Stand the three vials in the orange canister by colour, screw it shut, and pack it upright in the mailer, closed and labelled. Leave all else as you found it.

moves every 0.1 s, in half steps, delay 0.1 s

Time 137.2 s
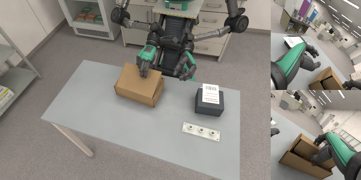C553 R500658391481590460461456419040t515519624i524574625m506574625r490541560l479540555e463640495 L537655382429526435432501574022t515471625i524435626m506435625r490459566l479461560e630651468

Rr500501499
Ri500498500r500501498l500501498
R499504498t500505499
R499504498502500499500t500504500i500499500m500498500r500500499l501500500
R500502503513500493500t500501500m500499500r500500501l500499501
R502500506525500487500t500499500i500501500m500501500e500490483
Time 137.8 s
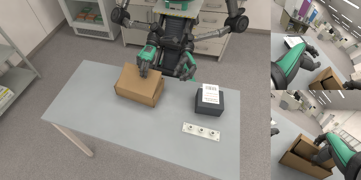C553 R500658391481590460460456419041t515518624i524573625m506574625r490542558l478541553e463640495 L537656382429526435432501574022t515471625i524435626m506435625r490459566l479461560e630651468

R503500508531500485500i500501500m500501500
R503502508531500485500t500501500i500501500m500501500
R505510511t500500499i500501500
R508516514t500495500i500505500m500503500r500499501l500500501
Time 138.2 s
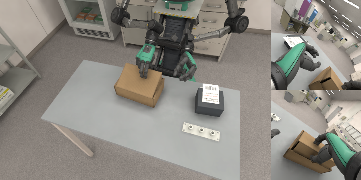C553 R500658393489597477457474413047t515516625i524576625m507579626r490542559l478540554e464639492 L537656382429527435432501574022t515471625i524435626m506435625r490459566l479461560e630651468

R509524516504500499500t500490500i499512500m500509499r500500502
R508526514506500498500t500488500i499516499m499512499r500500503l500500503
R507528513508500497500i499515499m499511499r500500503
R504528509i500505500m499509500l500500503
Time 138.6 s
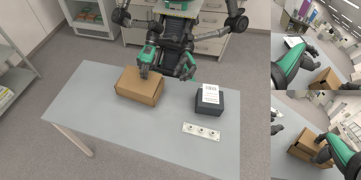C553 R502661396491598481457479412065t515508625i524587626m507587625r490542561l478540555e465640492 L537655382429526435432501574022t515471625i524435626m506435625r490459566l479461560e630651468

R502522506503500498500i500498500r500500502l501500502
R501518504r500500502
R500512503i500497500m500501500l501500501
Rm500499500
